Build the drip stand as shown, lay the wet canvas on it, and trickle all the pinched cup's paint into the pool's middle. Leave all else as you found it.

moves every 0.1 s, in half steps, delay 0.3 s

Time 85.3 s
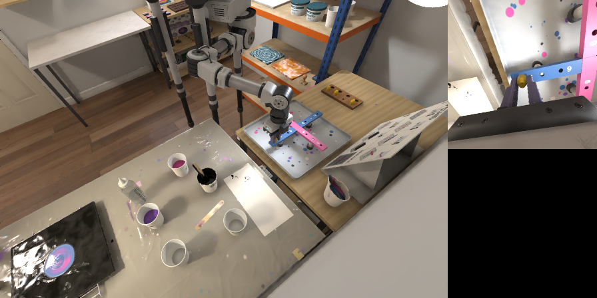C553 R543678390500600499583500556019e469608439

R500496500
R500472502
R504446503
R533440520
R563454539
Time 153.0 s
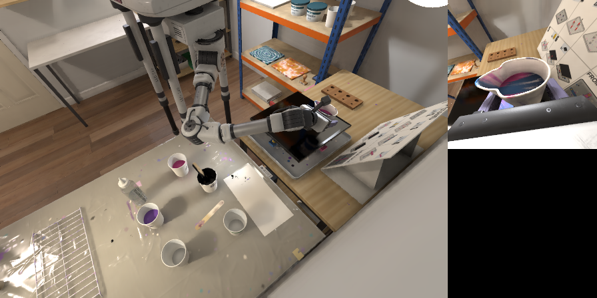C553 R592650393574548547554500416075e463645382

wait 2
R487506510494498497500
R476512519485498492500
R476514517483498490500
R481512512483498490500
R491508505483498490500
R496504500483500490500
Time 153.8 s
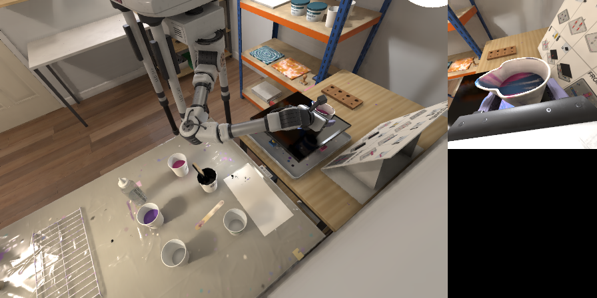C553 R590652395575548546555494416075e460646383

R502502498483500490500
R503504496484500488500
R503504494484500488500
R503502494485500490500
R502500498489500493500
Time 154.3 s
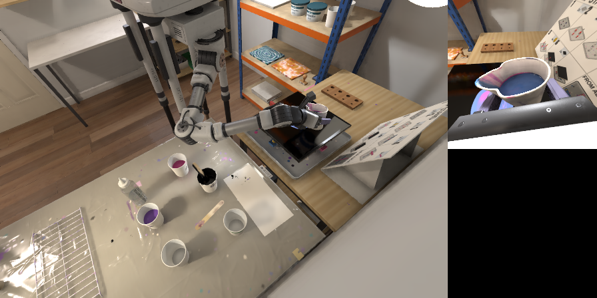C553 R587654397579548538554476419075e455649385

R500500500494500497500
R500500500496500498500
R500500498496500498500
R500500498498500496500
R500500498498500496500
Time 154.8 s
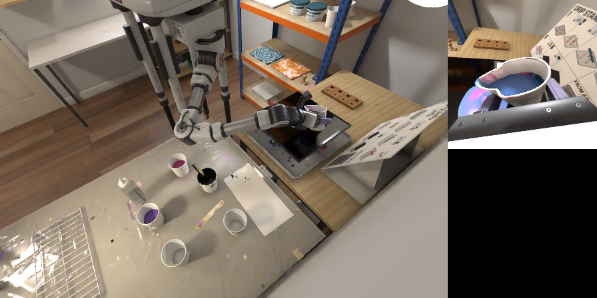C553 R588654396582546533552463423075e453651387

hold
R500500500496500498500
hold
R500500500498500498500
R502500498498500498500
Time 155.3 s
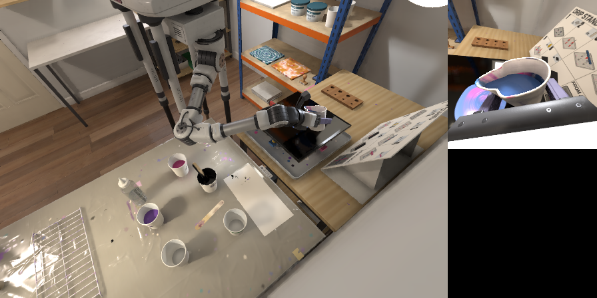C553 R588654395583545532551460424075e453652387

R502500498496500497500
R500498500
R498498500498500498500
R500498500498500498500
hold
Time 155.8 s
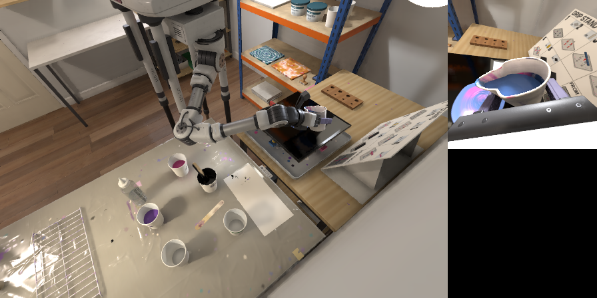C553 R588655395584545531550456426075e453652387

hold
R500498500498500500500
hold
hold
R500500500500500498500
